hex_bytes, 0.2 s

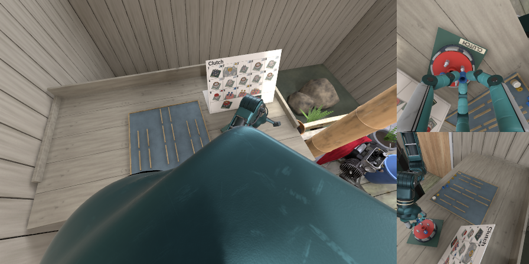R 245 654 356, 0 100 0, -86 0 -51, 14, tips 0 -16 152, 14 8 152, -12 7 153. Base. Head -53 63. Camera 776, 0 89 46, 100 0 0

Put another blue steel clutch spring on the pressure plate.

8037FF812800800800FFA800800800800800800800800800800800800800800
